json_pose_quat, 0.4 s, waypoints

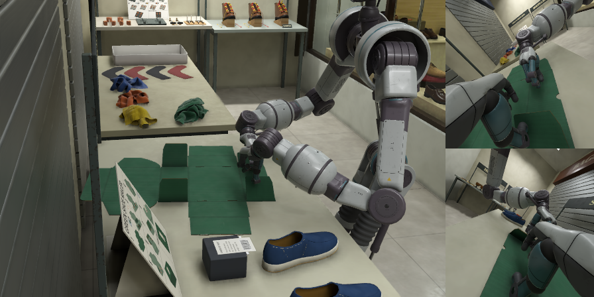R 427 -67 26, 0 48 -88, -1 88 48, 39, tips 23 16 137, 23 97 142, 9 54 93. L 469 60 64, 7 -17 -98, -41 89 -18, 35, tips 23 -20 140, 23 -96 141, 8 -54 93. Base. Camera 693 1938 945, -6 -92 -38, -100 5 3
{"right": {"position": [0.427, -0.067, 0.026], "rotation": [0.001, -0.004, 0.968, 0.250], "gripper": 0.039, "thumb": [0.023, 0.016, 0.137], "index": [0.023, 0.097, 0.142], "middle": [0.009, 0.054, 0.093]}, "left": {"position": [0.469, 0.060, 0.064], "rotation": [0.019, -0.215, 0.972, -0.090], "gripper": 0.035, "thumb": [0.023, -0.020, 0.140], "index": [0.023, -0.096, 0.141], "middle": [0.008, -0.054, 0.093]}, "base": [0.000, 0.000, 0.000]}

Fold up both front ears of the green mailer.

{"right": {"position": [0.427, -0.068, 0.020], "rotation": [-0.001, -0.003, 0.965, 0.261], "gripper": 0.047, "thumb": [0.023, 0.008, 0.137], "index": [0.023, 0.096, 0.141]}, "left": {"position": [0.473, 0.040, 0.033], "rotation": [0.021, -0.261, 0.962, -0.072], "thumb": [0.023, -0.020, 0.139]}}
